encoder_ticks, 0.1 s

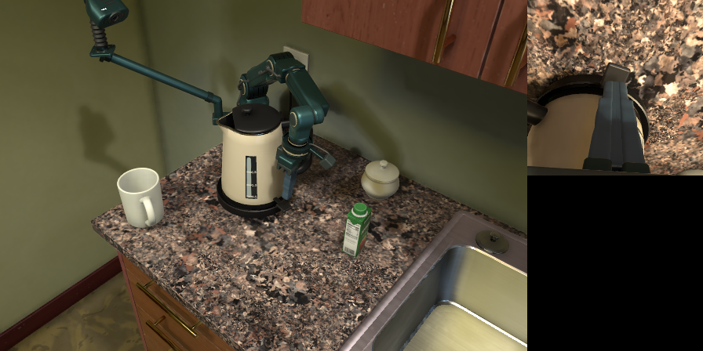R joints -19 46 59 -4 82 152, 345 63 1115, -9 -10 -99, 75 -66 0, 0. Camera 1239 -52 1898, -78 5 -63, 7 100 0
1827,2575,2716,2006,2979,3773,0

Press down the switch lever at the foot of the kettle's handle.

1829,2571,2782,2005,2917,3775,0
